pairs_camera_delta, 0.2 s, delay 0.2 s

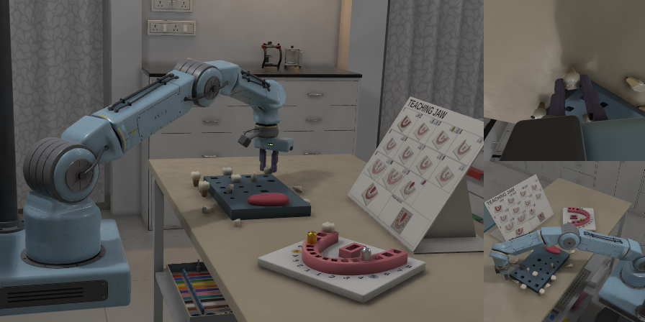R 64 15 1941, -3 97 23, 88 13 -46, 23. Base. Camera 494, 3 -97 -23

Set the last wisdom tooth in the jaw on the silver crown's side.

position x=+0 y=-12 z=-3 rotation rx=+0.1 ry=+0.3 rz=-0.1 grip=-5 | base forward=+0 left=+0 turn_left=+0.0
